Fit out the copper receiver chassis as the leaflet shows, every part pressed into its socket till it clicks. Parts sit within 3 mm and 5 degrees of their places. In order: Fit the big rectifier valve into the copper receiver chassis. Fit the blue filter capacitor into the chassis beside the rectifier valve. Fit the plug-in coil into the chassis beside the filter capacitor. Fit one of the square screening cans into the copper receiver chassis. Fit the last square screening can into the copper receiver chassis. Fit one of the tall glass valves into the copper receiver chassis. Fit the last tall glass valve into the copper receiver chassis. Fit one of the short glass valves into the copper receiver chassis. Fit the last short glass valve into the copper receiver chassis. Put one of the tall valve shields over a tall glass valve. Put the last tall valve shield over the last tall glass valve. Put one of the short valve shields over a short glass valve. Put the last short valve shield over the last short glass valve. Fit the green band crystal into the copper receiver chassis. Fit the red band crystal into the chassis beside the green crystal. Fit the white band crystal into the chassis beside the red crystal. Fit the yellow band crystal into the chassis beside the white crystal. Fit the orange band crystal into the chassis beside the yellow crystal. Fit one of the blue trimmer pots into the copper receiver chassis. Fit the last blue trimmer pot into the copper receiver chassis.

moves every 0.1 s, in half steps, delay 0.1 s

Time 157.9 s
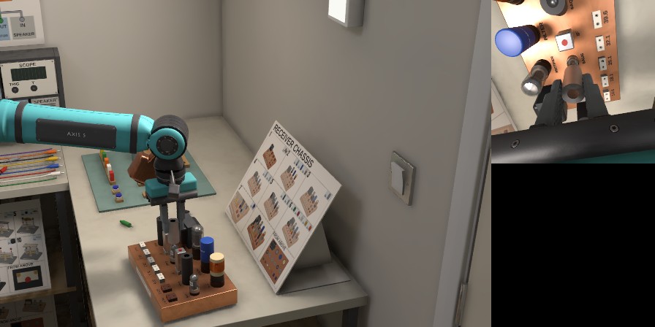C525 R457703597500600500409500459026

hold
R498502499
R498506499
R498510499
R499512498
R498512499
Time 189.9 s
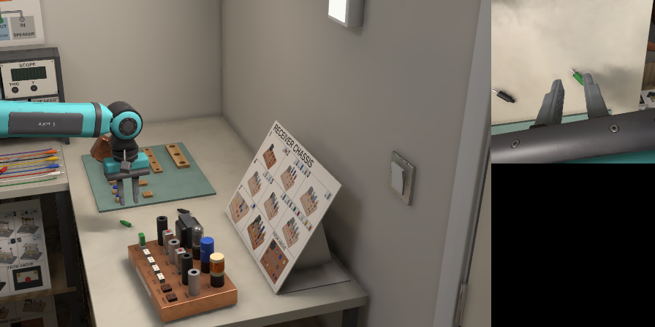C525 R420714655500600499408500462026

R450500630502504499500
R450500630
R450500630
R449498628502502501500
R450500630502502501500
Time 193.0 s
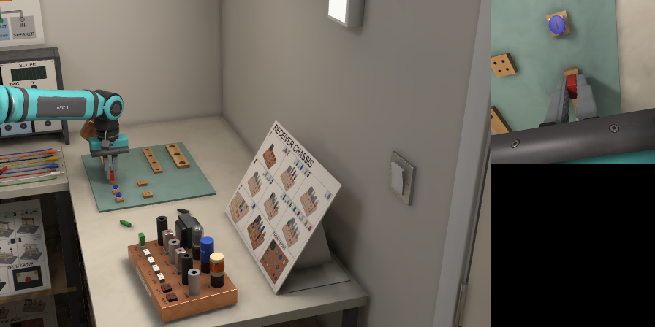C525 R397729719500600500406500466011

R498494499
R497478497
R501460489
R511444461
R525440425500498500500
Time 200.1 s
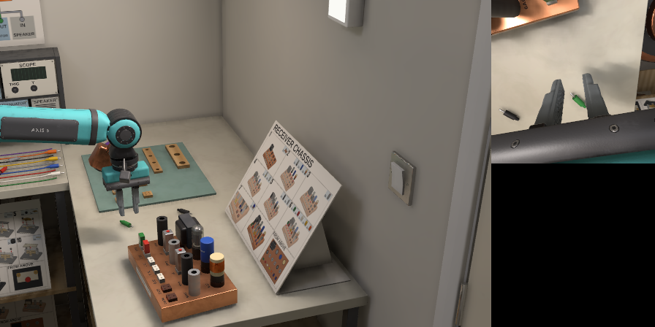C525 R422714641501600499408500461026

R436500624502504501500
R436500626
R438500626
R438500626502502501500
R440500625
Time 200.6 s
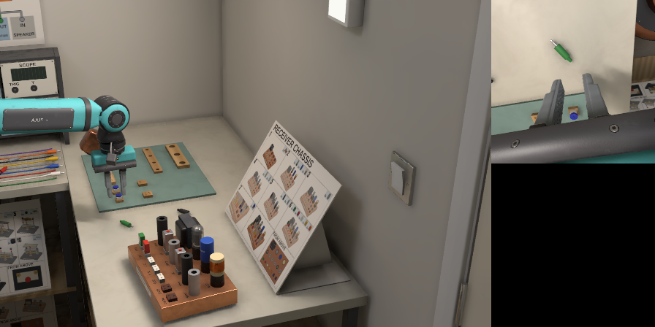C525 R410714666500600499407500463026

R442498626502502501500
R447498629
R452500632502502499500
R459500634
R466500636502504501500
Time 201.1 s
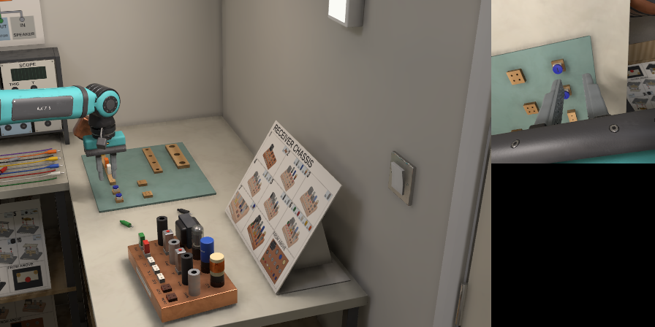C525 R399714693501600499407500464026

R473500638
R475502637
R478508632502502499500
R480516619
R483526589
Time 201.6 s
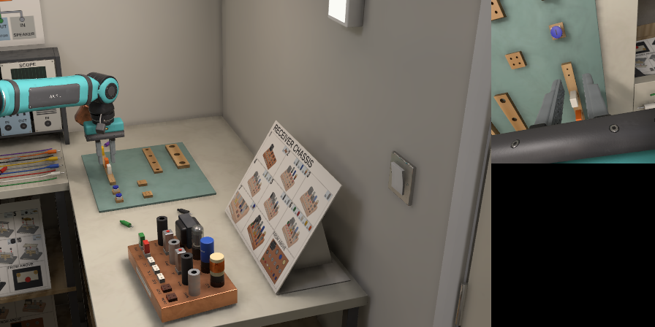C525 R394715720500600500406500466026

R488530558
R494522529
hold
hold
R498498499
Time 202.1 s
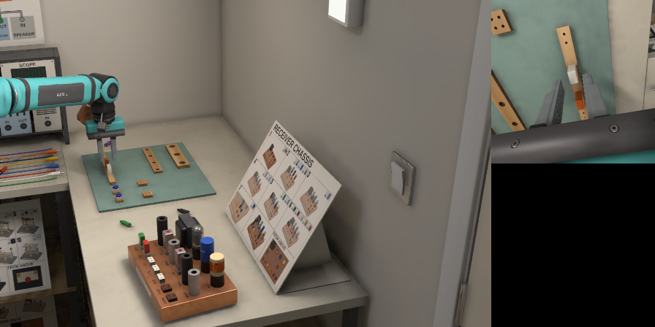C525 R392720730500600500406500466026

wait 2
R498504499
R499512498
R499524498
R499536498
R498538499
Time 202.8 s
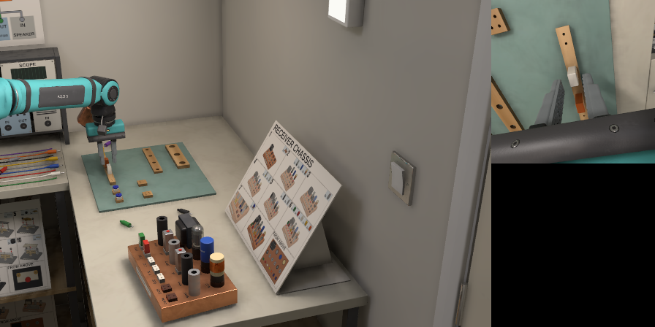C525 R393724730500600500406500466026

R497536497
R497524497
R498512499
hold
R498500499
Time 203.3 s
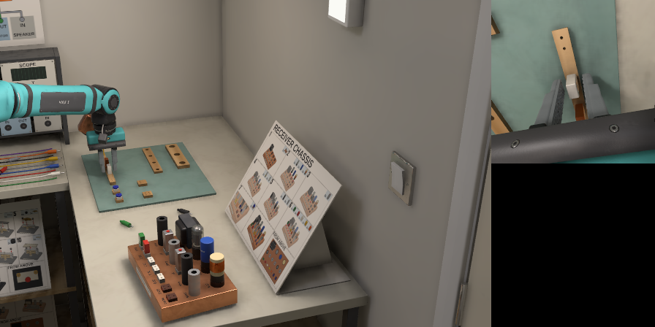C525 R392729730500600500406500466026

hold
hold
R499498498500500500474
hold
hold
hold
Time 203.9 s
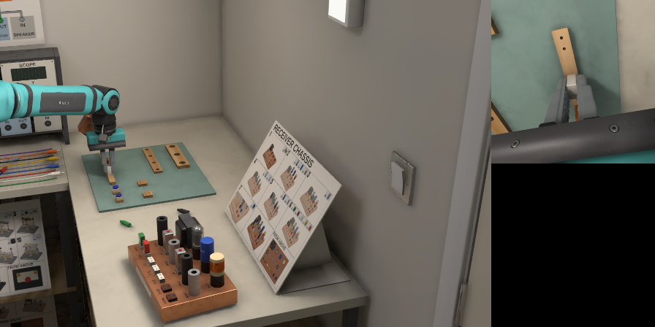C525 R392729730500600500406500466011

R498492499
R499476498
R501458489
R512446459
R525442423
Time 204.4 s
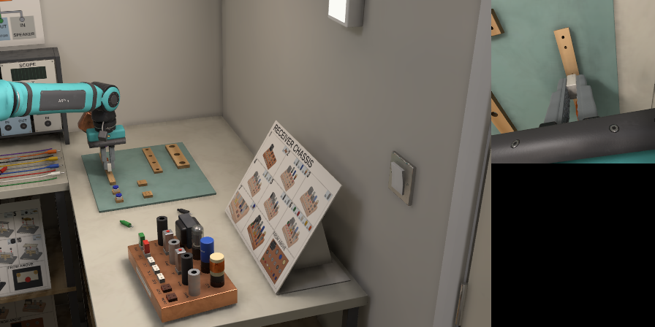C525 R393724729500600500406500466011

R538450392500498500500
R545460375
R548468368
R548474364498498501500
R550474363
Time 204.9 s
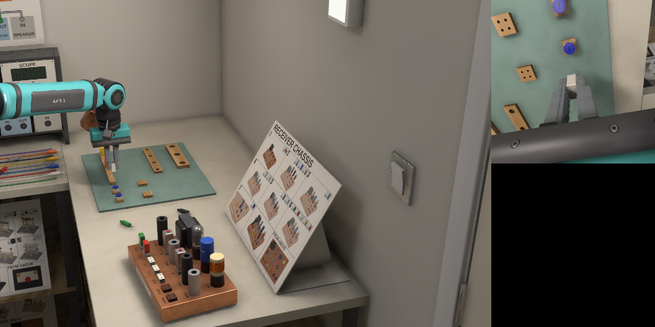C525 R402716705500600501406500465011

R550476361498498499500
R550476361
R550476361499498498500
R550476361
R550476361498498499500
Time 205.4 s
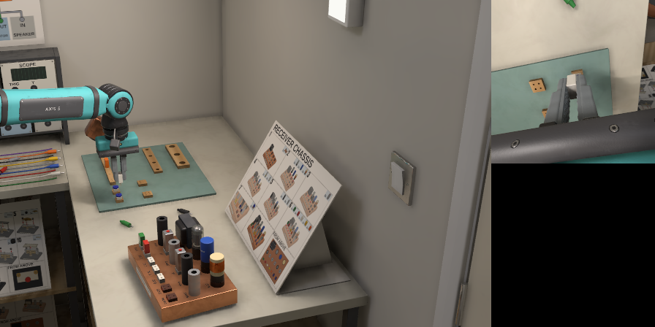C525 R413712677500600501407500464011

R550474361498498499500
R550474363
R550474361498498499500
R550476361498498499500
R550476361498498499500
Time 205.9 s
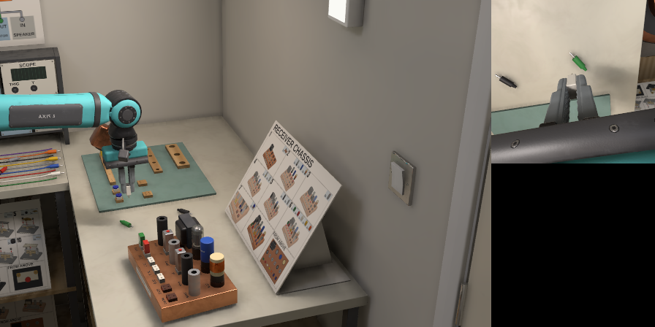C525 R423707649500600501407500462011

R552476363498498499500
R551476361
R551476361498498501500
R550476361498498501500
R550478361
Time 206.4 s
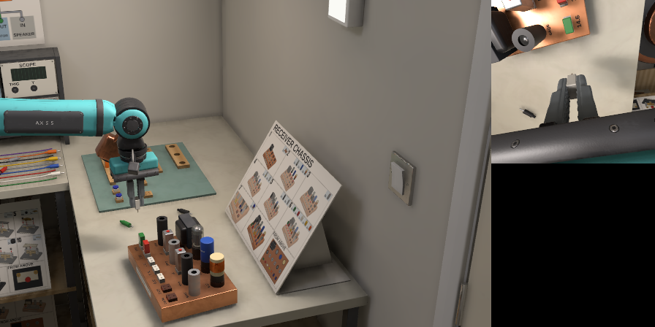C525 R434702622500600501408500461011

R550490361498498499500
R548510368
R539546390498498499500
R529576418498498499500
R518584450
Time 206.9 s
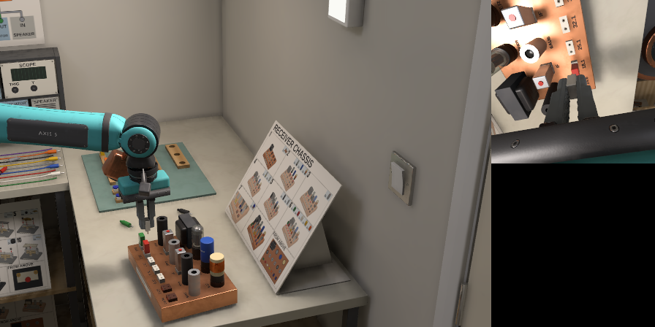C525 R442707598500600501409500459011

R509570474
R501542489
hold
hold
R499500498
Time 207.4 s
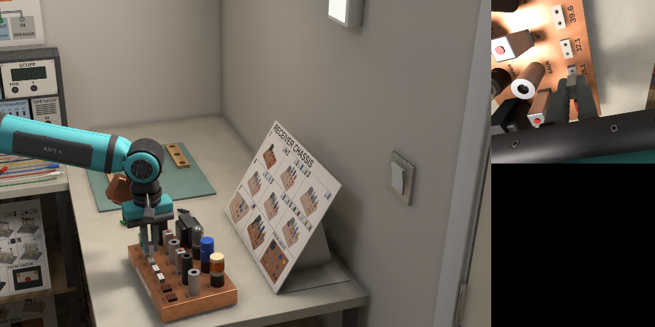C525 R444716595500600500409500459011

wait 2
R498498499
hold
R498502499
R498506499
R499510498
R498510499
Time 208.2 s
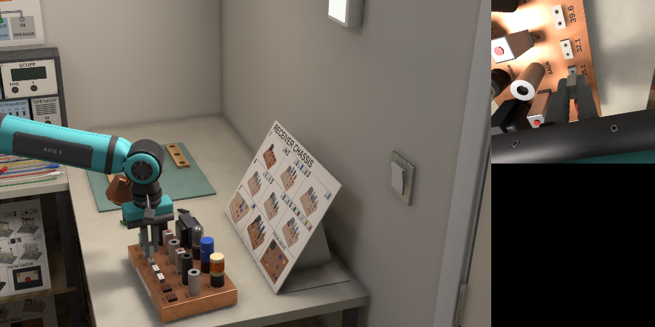C525 R444717595500600500409500459011

R498510499
R497510497
R497512497
R499512498
R499512498
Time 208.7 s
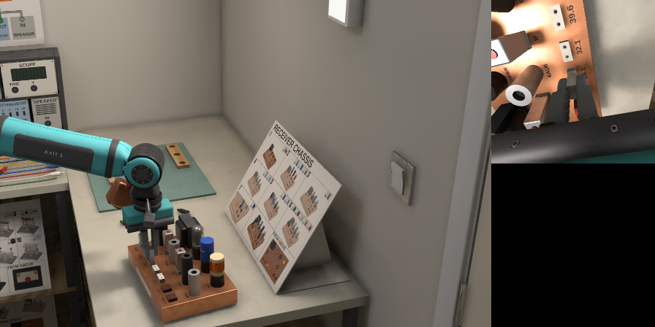C525 R444720595500600500409500459011

R499510498
R499514498
R499518498
R499522498
R499526498
R499530498
R499498498
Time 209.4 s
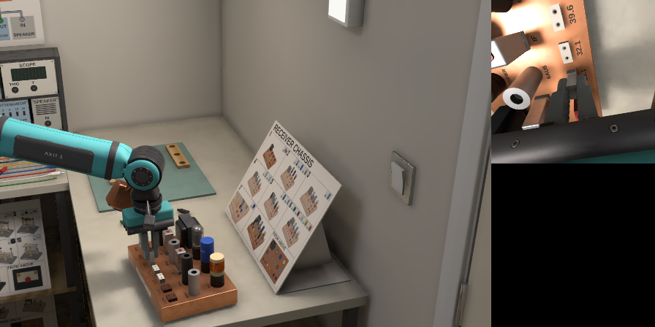C525 R444721595500600500409501459011

hold
hold
hold
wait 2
R499498498500500500515
hold
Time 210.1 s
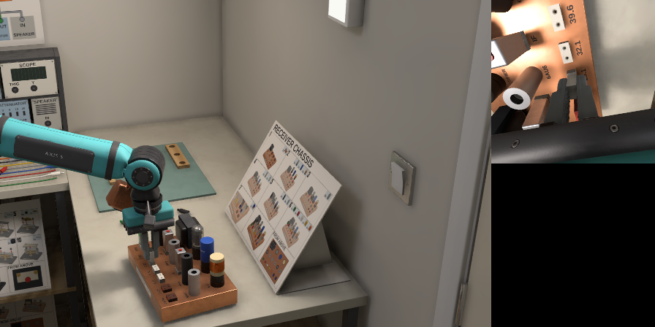C525 R444721595500600500409500459017

hold
hold
R496490501
R495474506
R486462523
R469458557
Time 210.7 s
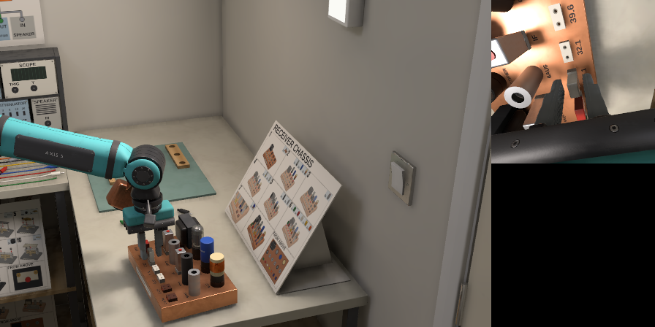C525 R444719595500600500409500459026

R455468591
R443480616
R439490628500502500500
R436496633
R436498633
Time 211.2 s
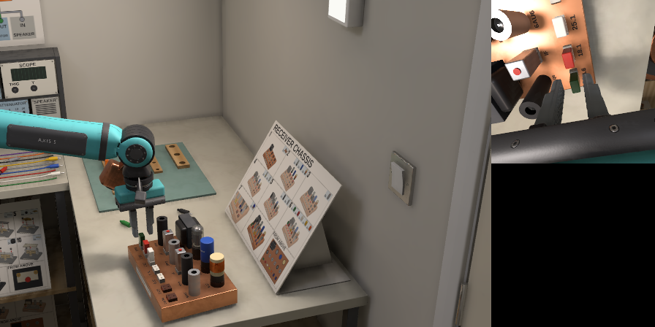C525 R434714615500600499408500460026

R437498634502502501500
R436498633
R435498635
R435500635502502499500
R435500635
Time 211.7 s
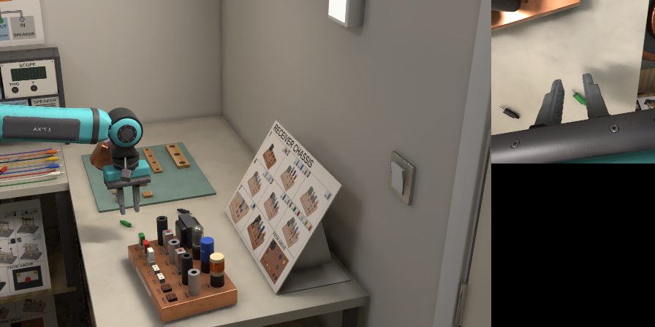C525 R422714643500600499408500461026

R437500634
R437500634502502501500
R437500634
R435500635
R435498635502502501500
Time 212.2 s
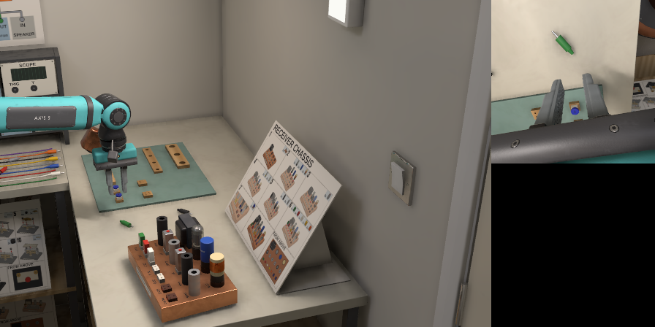C525 R409714670500600499407500462026

R435500635
R437500634
R439500634502502501500
R441498635
R444498638
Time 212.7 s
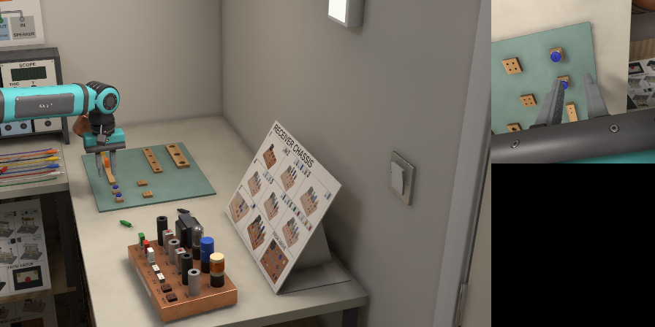C525 R397714698500600499407500464026

R449500641
R456500643502502499500
R460500644
R465500645
R467500644502502501500
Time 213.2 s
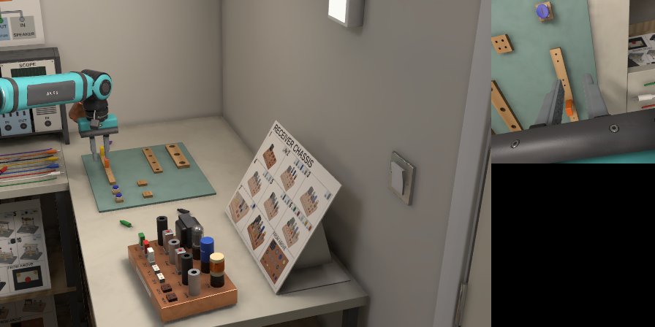C525 R388714727501600499406500465026

R467500646
R469504643501502502500
R469510639
R472518621500502500500
R479528588502502499500
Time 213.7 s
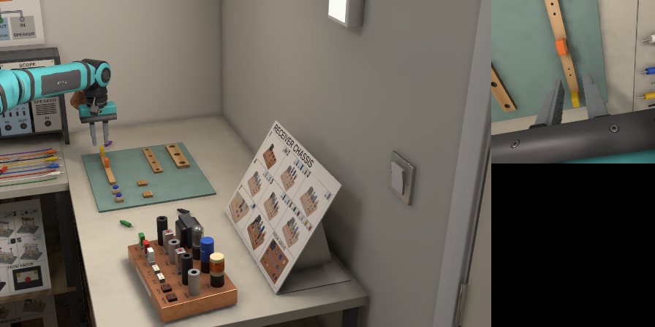C525 R382716756500600499406500466026

R487528552
R492520523
hold
hold
hold
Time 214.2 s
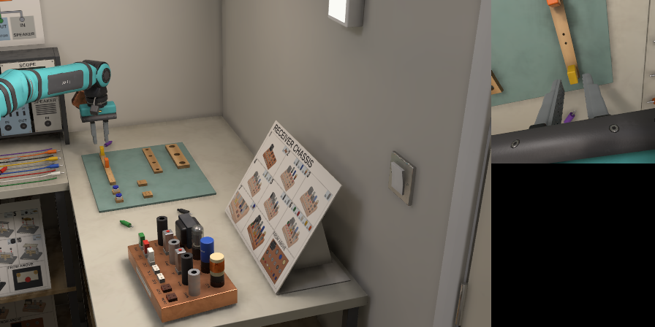C525 R380720766500600500406500466026

hold
R499506498
R499516498
R499530498
R499538498
R499536498
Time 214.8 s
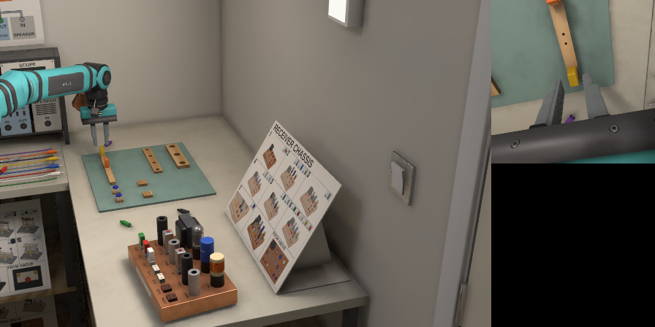C525 R380724766500600500406500466026

R498530499
R498518499
R498508499
hold
hold
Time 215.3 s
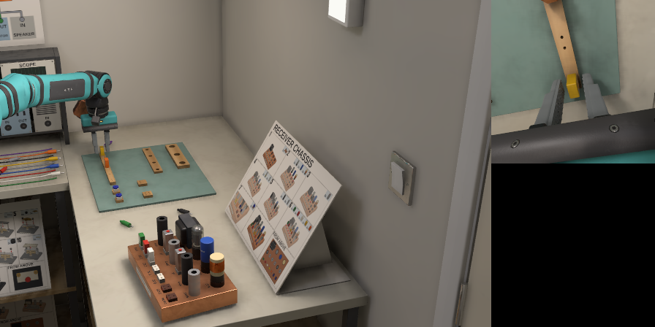C525 R380729766500600500406500466026

hold
R499496498500500500474
hold
hold
R498498499
R498488499
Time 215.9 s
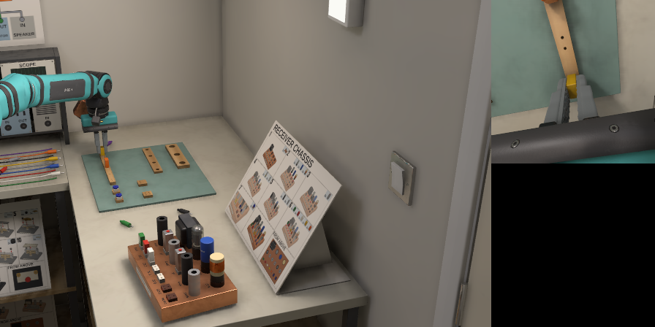C525 R380729766500600500406500466011

R497470497
R505446482
R516430455
R528430422
R537444395500498500500
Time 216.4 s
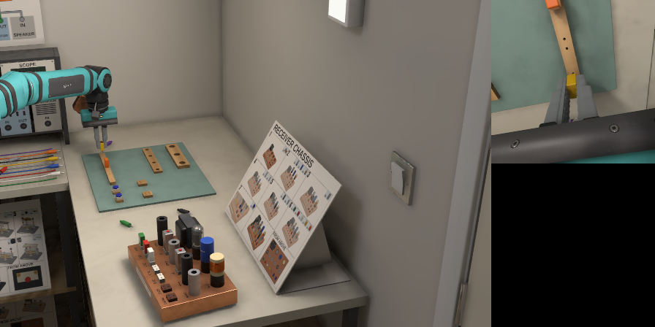C525 R381721762500600500406500466011

R543460374
R547474366
R550480361
R550482361498498499500
R550482361
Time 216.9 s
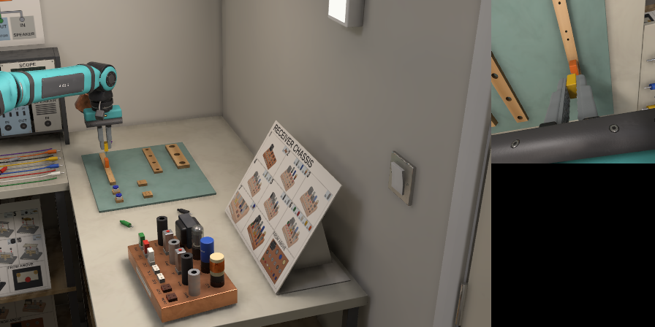C525 R391714737500600501406500466011

R550482361
R550482361500498500500
R550484361
R550484361
R551484361499498498500
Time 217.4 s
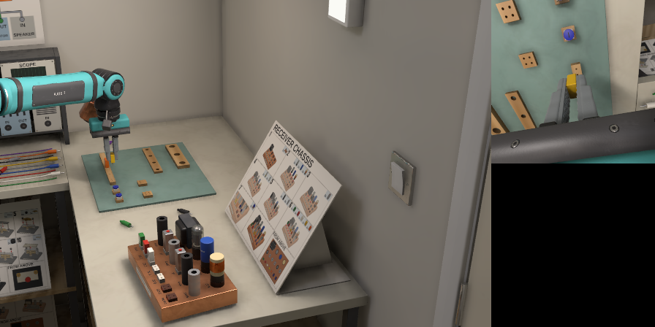C525 R401711709499600501407500464011

R551482361
R551482361498498499500
R551482361
R550484361498498499500
R550484361
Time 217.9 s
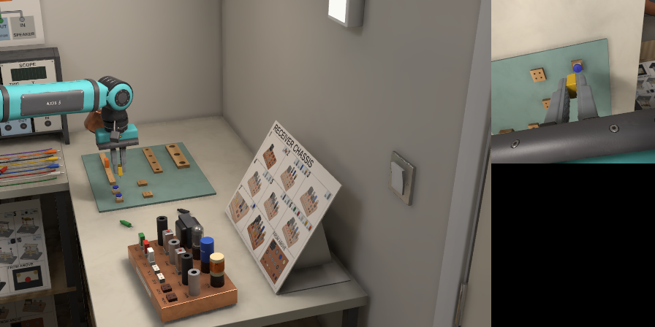C525 R412708681500600501407500463011

R550482361
R551484361498498499500
R551484361
R551484359
R551482359
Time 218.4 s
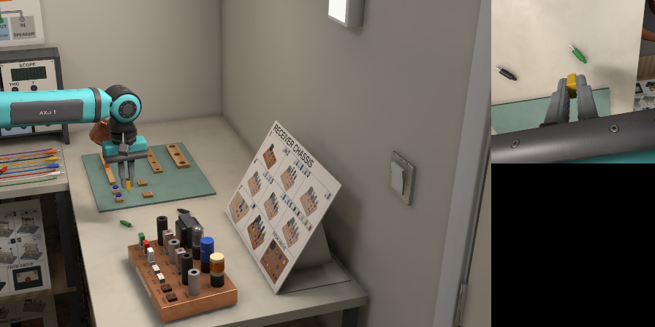C525 R422705653500600501408500462011

R551482361498498499500
R551482361
R551484361
R551484359
R551484359498498501500
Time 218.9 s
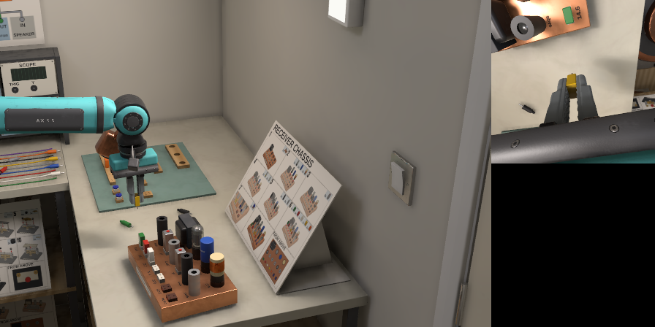C525 R433702625500600501408500461011

R551484359
R551490361
R552504363498498499500
R546532377
R537566401
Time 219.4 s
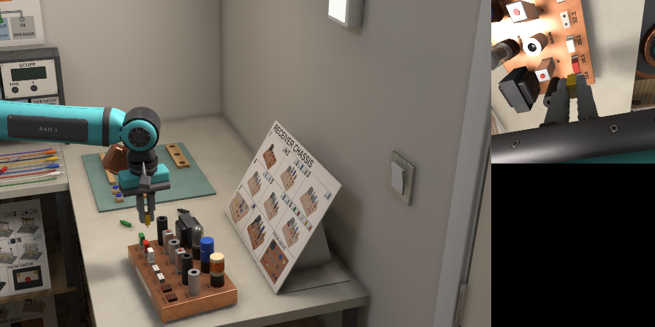C525 R443701597500600501409500459011

R523584432
R513582460
R505562482
hold
hold
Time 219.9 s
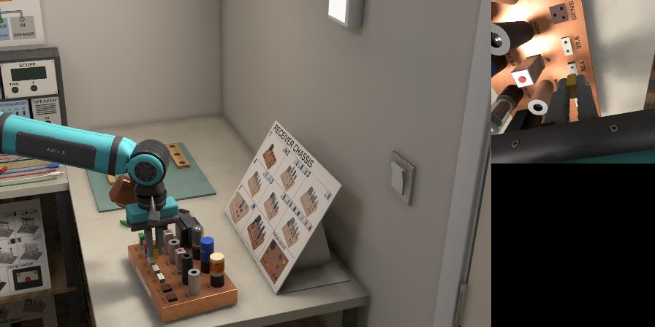C525 R448716586500600500409500459011

hold
hold
R499500498
R499502498
R499506498
R498510499
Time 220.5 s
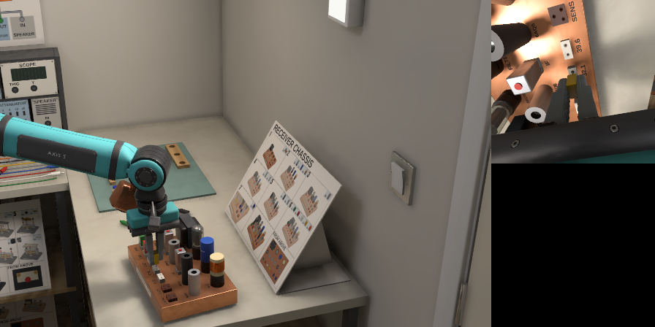C525 R448717586500600500409500459011

R498512499
R498512499
R498512499
R498514499
R498514499
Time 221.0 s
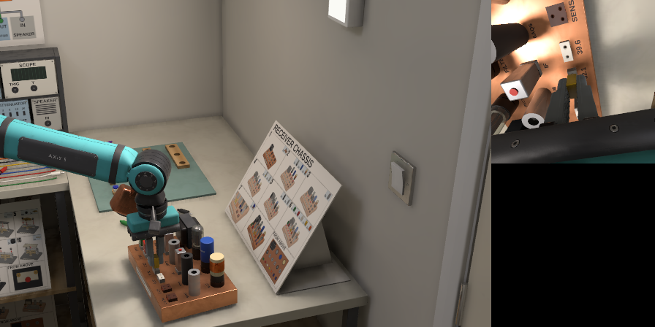C525 R448720586500600500409500459011

R498512499
R499516498
R499522498
R499526498
R499530498
R499498498
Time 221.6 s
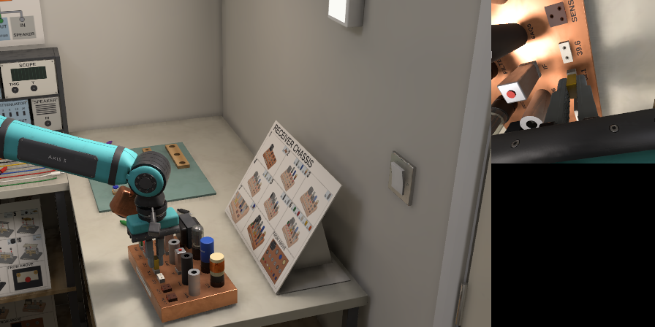C525 R448720586501600500409500459011

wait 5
R498498499
hold
hold
hold
R498498499500500500515
hold
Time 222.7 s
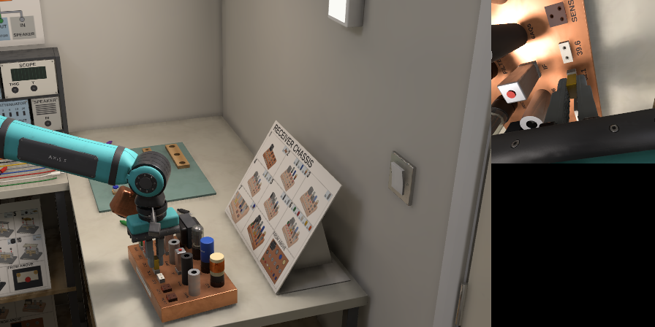C525 R448720586500600500409500459015

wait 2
R498496499
R496482501
R494466508
R480458537
R463462572
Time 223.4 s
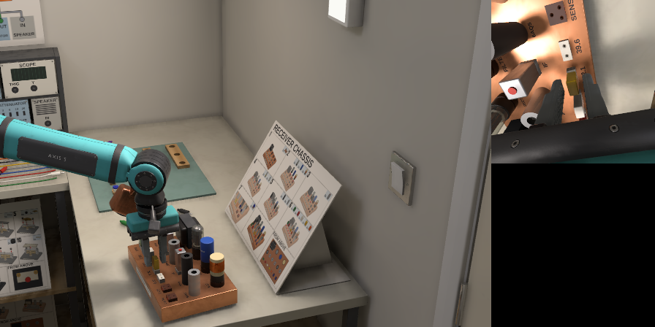C525 R447717587500600500409500459026

R448474604
R441486621502502499500
R438494626
R437498628
R435500631502502501500
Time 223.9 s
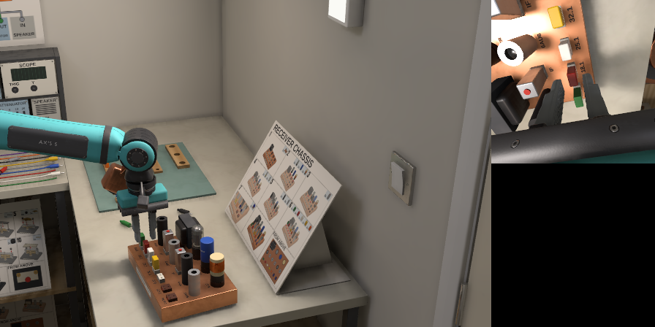C525 R437714609501600499408500460026

R434500631
R435500631502502501500
R434500631
R434500631502502499500
R436500633
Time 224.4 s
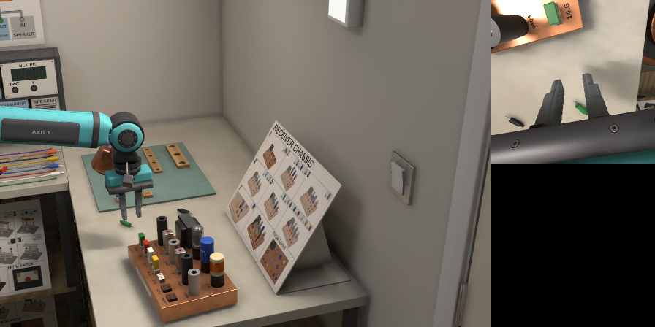C525 R424714635500600499408500461026

R436500633502502501500
R435500631502502501500
R435500631
R435498631502502501500
R436498633
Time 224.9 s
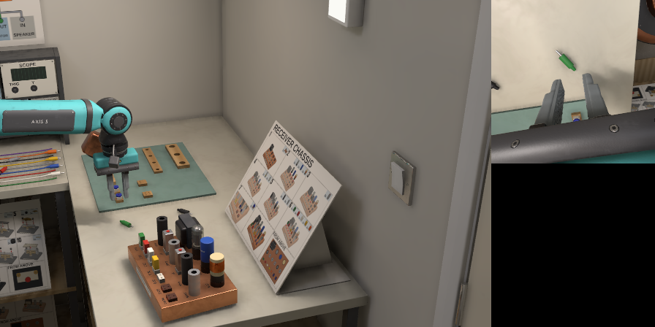C525 R412714662501600499407500463026

R436500633502502501500
R440500633
R444500637502502501500
R450500639
R455500641502502501500
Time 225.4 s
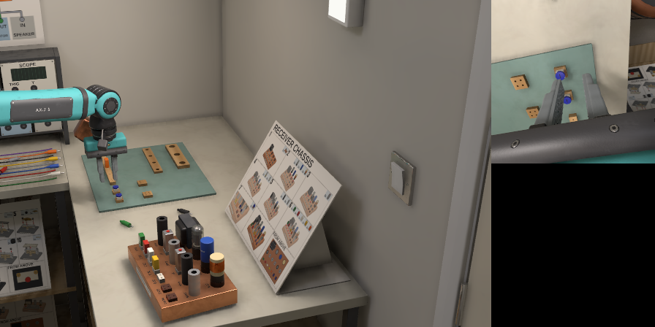C525 R400714690500600500407500464026

R462500641
R466500642500502500500
R469500643500502500500
R469502643
R469506639502502501500
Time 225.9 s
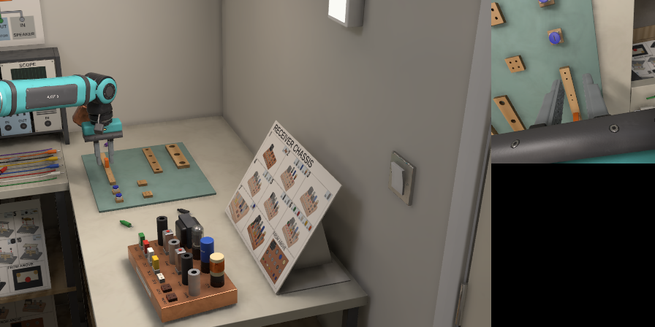C525 R393714719500600499406500465026

R473512630502502501500
R479524601
R484532570
R490526536
R495514516
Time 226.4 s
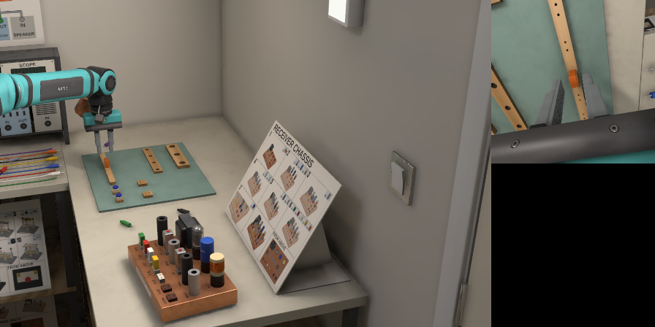C525 R388719741500600500406500466026

hold
hold
hold
R499508498
R499518498
R498530499
